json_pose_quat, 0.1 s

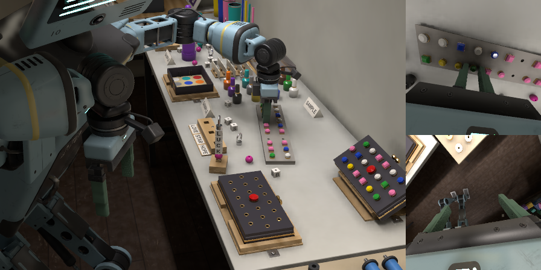R 332 -314 260, 0 0 -100, 0 -100 0, 110. L 500 447 30, -1 0 -100, 23 -97 0, 23. Base. Camera 670 -1060 827, -20 84 -50, 97 24 0
{"right": {"position": [0.332, -0.314, 0.260], "rotation": [0.000, -1.000, 0.000, 0.000], "gripper": 0.110}, "left": {"position": [0.500, 0.447, 0.030], "rotation": [0.001, -0.993, -0.117, 0.003], "gripper": 0.023}, "base": [0.000, 0.000, 0.000]}

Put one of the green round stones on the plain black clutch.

{"left": {"position": [0.500, 0.447, 0.025], "rotation": [0.001, -0.993, -0.118, 0.002]}}
